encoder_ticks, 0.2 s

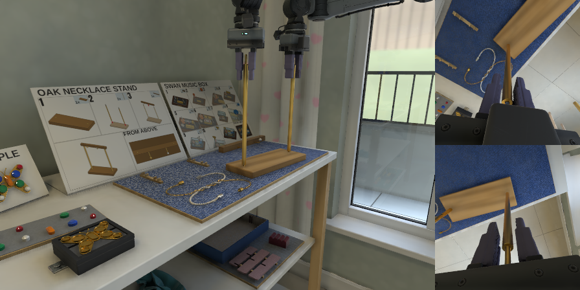R joints -38 12 -13 128 -38 -88 -117, 171 -160 1095, 0 0 -100, -13 -99 0, 26. L joints 60 17 -117 118 -72 -42 133, 181 71 1094, 0 0 -100, -86 -51 0, 22. Torso joints 782. Base. Camera -369 731 1108, 69 -69 -24, -71 -71 0
1614,2183,1898,3508,1616,1042,719,26,2733,2236,718,3395,1226,1571,3558,22,782,0,0,2048

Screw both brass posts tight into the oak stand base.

1615,2184,1897,3508,1616,1042,721,0,2733,2236,718,3396,1226,1572,3558,2,782,0,0,2048
